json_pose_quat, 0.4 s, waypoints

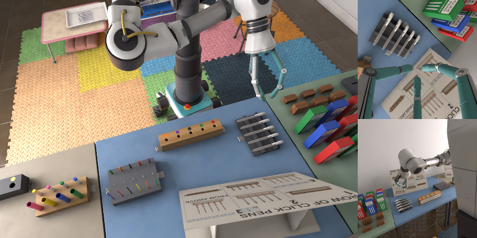R 532 15 980, 57 -1 -82, 82 -4 57, 21, tips 0 -17 200, 15 9 199, -15 9 199. Camera 827 -406 1556, -50 20 -84, 43 90 -4
{"arm": {"position": [0.532, 0.015, 0.980], "rotation": [0.208, 0.688, 0.662, 0.211], "gripper": 0.021, "thumb": [0.000, -0.017, 0.200], "index": [0.015, 0.009, 0.199], "middle": [-0.015, 0.009, 0.199]}}

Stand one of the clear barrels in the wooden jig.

{"arm": {"position": [0.469, 0.086, 0.861], "rotation": [0.196, 0.730, 0.632, 0.169]}}
